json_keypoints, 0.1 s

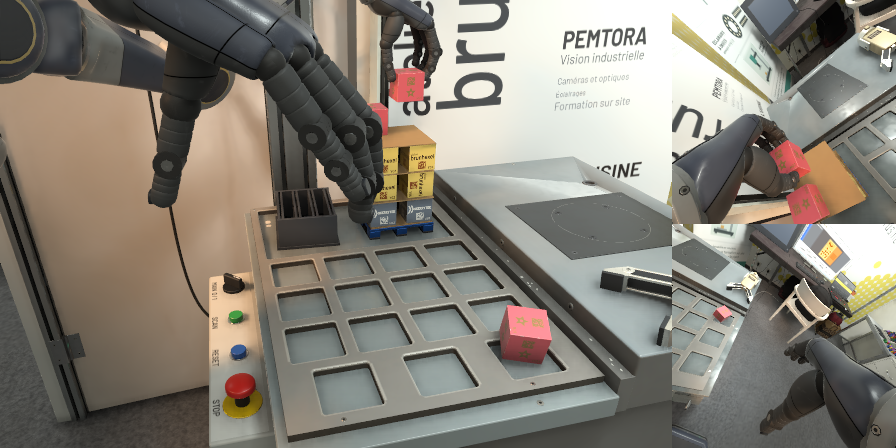R 398 -24 1040, 0 0 -100, 100 0 0, 96, tips 15 -12 123, 21 106 124, 4 106 125, -13 107 122, -28 104 102. L 540 603 991, 0 -1 -100, -98 -22 0, 42, tips 15 -18 124, 21 -75 125, 4 -75 125, -13 -75 121, -28 -72 110. Base. Camera 458 -308 1157, -5 89 -44, 100 4 -2
{"right": {"points": [398.5, -23.6, 1160.0, 340.3, -23.8, 1040.1, 456.3, -23.9, 1039.9], "thumb": [14.9, -12.0, 123.1], "index": [21.1, 105.6, 124.2], "middle": [3.9, 106.3, 125.3], "ring": [-12.5, 106.7, 121.6], "little": [-28.1, 104.4, 102.2]}, "left": {"points": [540.6, 604.0, 1111.1, 510.1, 596.3, 991.2, 570.8, 609.8, 991.0], "thumb": [15.3, -18.1, 124.3], "index": [21.1, -75.1, 125.3], "middle": [4.5, -75.4, 125.5], "ring": [-12.6, -75.1, 121.3], "little": [-27.5, -71.5, 109.5]}, "base": [0.0, 0.0, 0.000]}

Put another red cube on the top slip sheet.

{"right": {"points": [398.6, -23.4, 1159.9, 340.5, -23.7, 1040.0, 456.5, -23.7, 1039.9]}, "left": {"points": [544.8, 625.6, 1085.1, 522.2, 620.3, 965.0, 568.0, 630.6, 965.2], "thumb": [15.4, -36.4, 120.9], "index": [20.2, -64.1, 123.3], "middle": [4.7, -70.4, 124.5], "ring": [-12.5, -72.2, 120.7], "little": [-27.5, -72.0, 109.5]}, "base": [-0.2, 0.0, 0.000]}
